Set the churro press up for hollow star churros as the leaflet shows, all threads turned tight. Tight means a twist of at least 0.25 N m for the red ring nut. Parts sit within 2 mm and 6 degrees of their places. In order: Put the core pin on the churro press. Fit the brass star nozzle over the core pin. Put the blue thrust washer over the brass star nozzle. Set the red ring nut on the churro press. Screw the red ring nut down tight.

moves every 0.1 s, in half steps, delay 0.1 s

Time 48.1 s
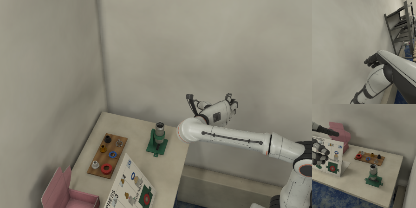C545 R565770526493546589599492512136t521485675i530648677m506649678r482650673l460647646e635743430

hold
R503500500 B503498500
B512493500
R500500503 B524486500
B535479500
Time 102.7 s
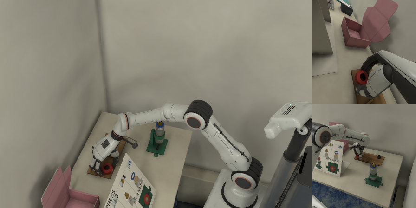C545 R445890519500600500416500446057t522527676i533604678m509606677r486557594l469556584e551771504

Ri501500500m500496501
Rt500499500i500501500m500496501
Rt500504500i500497500m500499500
Rt500511498i499493499m500496498r500501496l501500497
Rt501519497i499490498m500494497r500500496l501501496
Rt501519496i499490498m500493497r500500496
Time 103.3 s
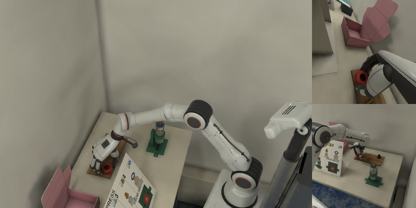C545 R445890519500600500416500446052t521529677i534602678m509602678r486557592l470556583e551771504

R503496500t501520497i499489498m500491498r500500496l501501496
R503492500r500500496
R501484499r500501496l501501497
R501476499t502519496r500501496l500501497
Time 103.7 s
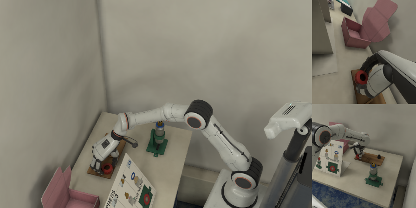C545 R446889519500600500416500446051t521529677i534602678m509602678r486557587l470557578e551770504

R501468501
R501464501r499501496l500501497
R503466500
R501478499r500501497l500501497
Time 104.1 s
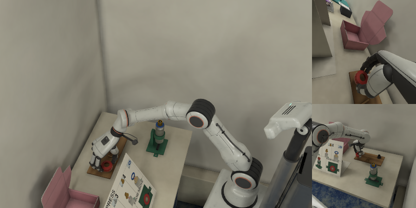C545 R445883519499600500416500446051t522529677i534602678m509602678r486558583l470558575e553768503

R503490500
R503498500r500502498
hold
R504496501
R513488507500502500500
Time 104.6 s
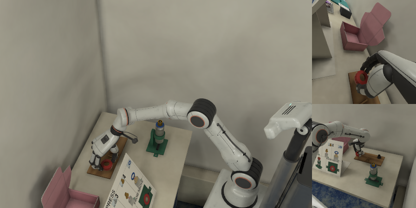C545 R446881519500600500416500446051t522529677i534602678m509602678r486560580l469559572e554767503

R525476514500506500500
R542460523500510500500
R553446532500514500500
R562436538500516500500
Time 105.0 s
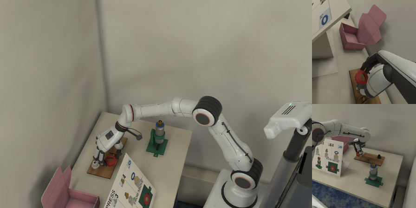C545 R452875523499600500413500451051t522529677i534602678m509602678r486560580l469559572e559763502

R567432540500516497500
R569430542500516497500
R569432542500516497500
R572432542500516497500
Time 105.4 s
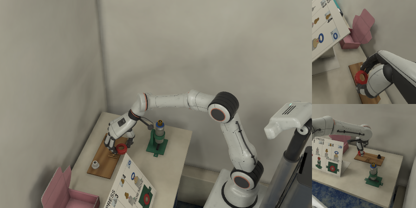C545 R466860532499600500407499462051t522529677i534602678m509602678r486560580l469559572e573754499

R573434543500516497500
R573438543500516497500
R576440546501516496500
R577444548501516496500
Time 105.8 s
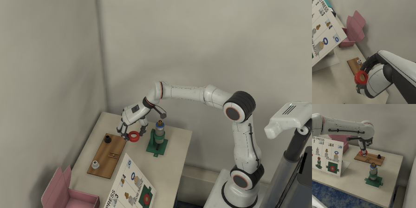C545 R482846542499600500403499474051t522529677i534602678m509602678r486560580l469559572e587748494

R579448549500516497500
R581456549500516497500
R583464551501518496500
R583478551501520496500
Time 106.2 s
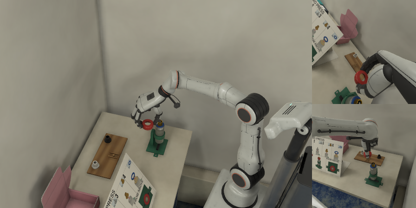C545 R499836553500600501401500487051t522529677i534602678m509602678r486560580l469559572e598744488

R576492546500522497500
R555512533500520497500
R531524520501514496500
R511532509501508496500
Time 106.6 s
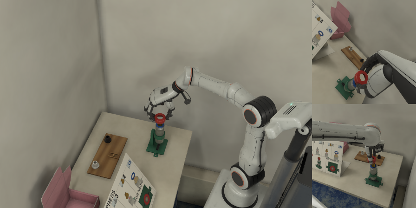C545 R513836561500600500400500502051t522529677i534602678m509602678r486560580l469559572e604743484

R504534501
R503534500
R503528500
R501516499
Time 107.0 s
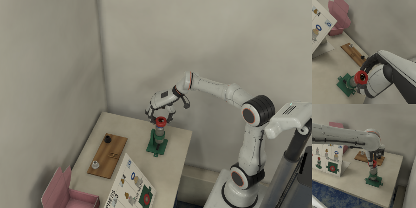C545 R514844562502600501400502504051t522529677i534602678m509602678r486560580l469559572e603744486

hold
hold
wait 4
R499500499
hold
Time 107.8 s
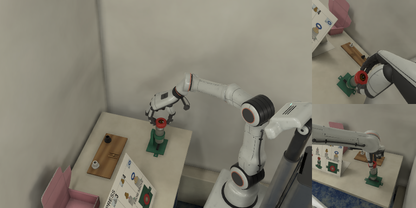C545 R514845562502600501400502504051t522529677i534601678m509602678r486560580l469559572e602744486

hold
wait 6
R499500504499500501500
R496502510497500500500
R497504508
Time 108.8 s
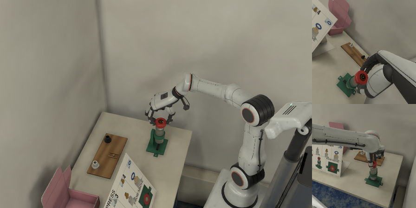C545 R513845562502600501400501504051t522529677i534601678m509602678r486560580l469559572e602744487

R499508501
R501506499
R501506499
R501506499
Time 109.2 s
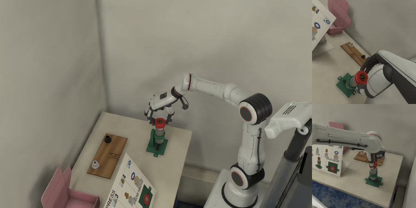C545 R513847563502600500400502504051t522529677i534601678m509602678r486560580l469559572e601744488

R501504499
R501502499
R501502499
R504502499500512503500t503519496m500492497r499501499
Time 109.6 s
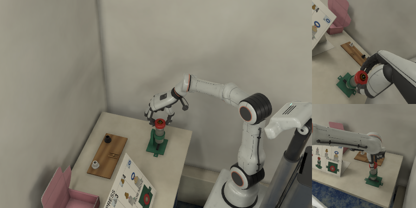C545 R513848563502600500400502504051t522529677i534601678m509602678r486560580l469559572e601744489

R506500500501528504500
R504500499501536504500
R503500497501540501500
R503500497500544500500
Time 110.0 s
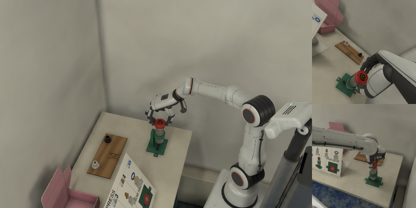C545 R513848563500600500402500521051t522530676i534602678m509602678r485561579l469559572e603744485

R503502497500544500500
R501500499503542500500
R501500499503538500500
R501500499503534500500
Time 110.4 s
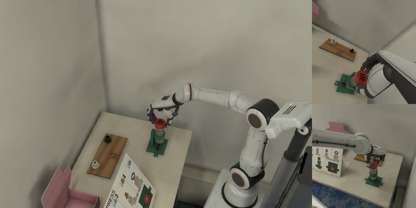C545 R513848563500600499414500552051t522530676i534602678m509602677r485561579l469559572e607743479

R501500499503534500500
R501500499503534500500
R501500499500532500500
R501500499500536500500
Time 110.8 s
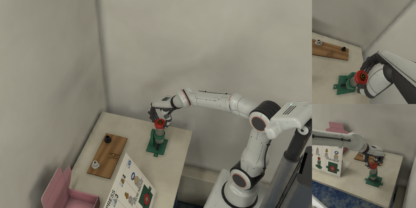C545 R513848563500600500431500572051t522530676i534602678m509602677r485561579l469559572e609743477

R501500499501538499500
R501500499503538500500
R501500499503540500500
R501500501501540499500t501514498i498490498m500492498
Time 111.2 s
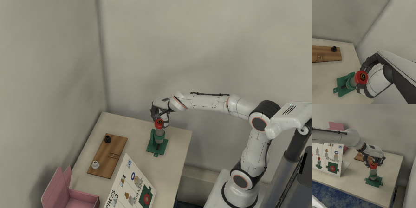C545 R513848563499600499454500589051t522530676i534602678m509602677r485561579l469559572e608743477

R501500501501532499500t500505499i499496499m500497499
R501498501501522499500t499500500i500501500m500501500
R503498500501512499500t500499500i500502500m500502500
Rt500499500i500502500m500502500
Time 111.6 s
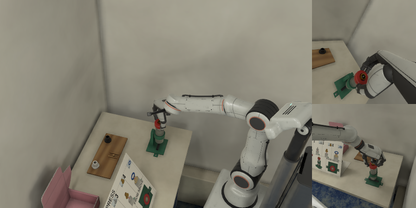C545 R513848563500600500477500597053t522529676i534603678m509602678r485561579l469559572e605743479

Rt500499500i500502500m500503500
R500500500t500496500i500506500m500505500r500499501l500499501
Rt500490500i500509500m500508500r500498506l501498505
Rt500492500m500507500r500498505l500498504
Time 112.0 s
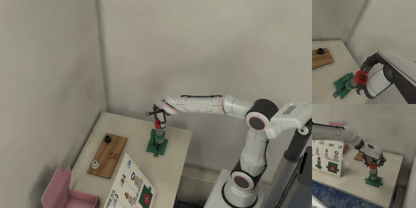C545 R513848563500600500478500598058t522527677i534606678m509606678r485561580l469559572e605743479

R503498500500496500500t499496500r500498509l501498508
R503500500500478500500i499501500l500499505
R501500499500462500500r500499506l501500504
R501500499499456501500l501500502
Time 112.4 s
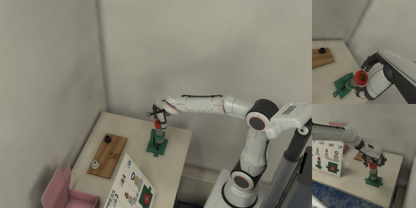C545 R513848563500600500471500596073t521519677i534614678m509613678r486558589l469556580e606743479

R500498500499454501500r500500503l501500502
R501488501499458501500r500500503l500500502
R500478503500464503500l500500502
R487476504501466501500
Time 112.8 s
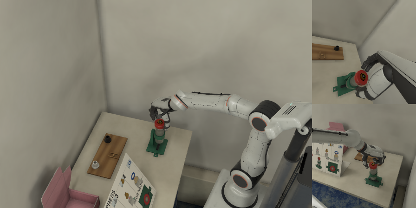C545 R513848563501600500441501581072t521520677i533614678m509613678r486557593l469556583e609743477

R473482501500464500500l501499501
R465494498499464501500
R462504492499466501500
R462508495499478501500
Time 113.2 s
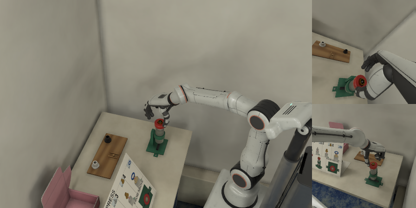C545 R508844563501600501421500562072t521520677i533614678m509613678r486557594l470555584e606743479

R462504501500490503500
R464504512
R466504522t501510500
R474504536t497514500
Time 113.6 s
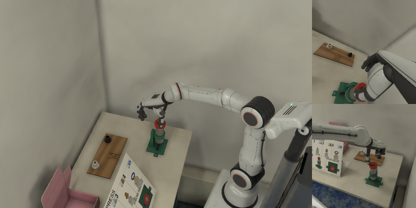C545 R500845563501600500415501553082t524510677i533614678m509613678r486557594l470555584e601744484

R485504545t493516499
R505502548t488512499
R521504541t486504499
R532502530t491498500
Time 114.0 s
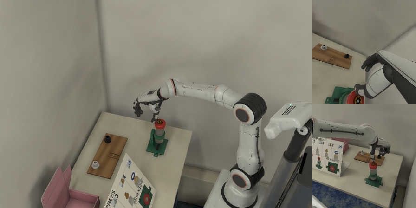C545 R496846571501600500416501554064t524528676i533614678m509613678r486557594l470555584e596745490

R538502519t494495500
R542500506t498493501
R543500492t501493501
R537500478t503492501
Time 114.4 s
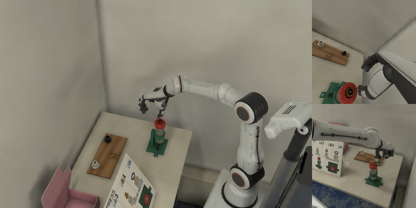C545 R504846577500600500415500553065t515527676i533614678m509613678r486557594l470555584e598745490

R530500471t504494501
R516502462t506493501
R505502456t507495501
R489502457t508497500
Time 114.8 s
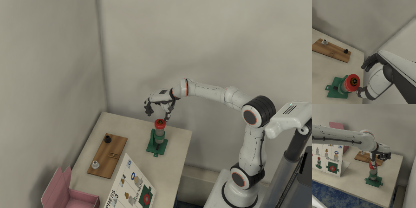C545 R510846571500600501415499553073t515519676i533614678m509613678r486557594l470555584e603743483

R478504463t508500500
R466504474t507503500
R458502485t505505500
R456500501t503507500
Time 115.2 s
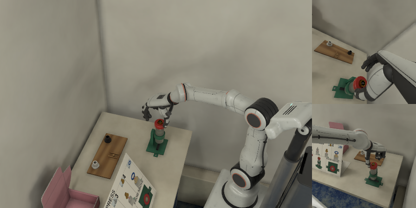C545 R506846563500600501415500553079t523513677i533614678m509613678r486557594l470555584e604743481

R459502515t500509500
R467500529t498510500
R475502538500500503500t494510500
R491500545t491509499
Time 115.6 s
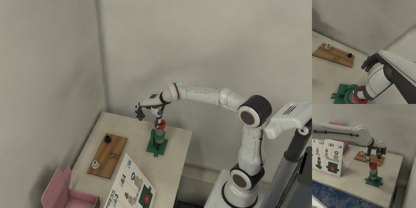C545 R498846565501600500415501553076t531516677i533614678m509613678r486557594l470555584e599744486

R506500547t488505499
R522502540t487498500
R532502530t490494500
R539502517t493492501
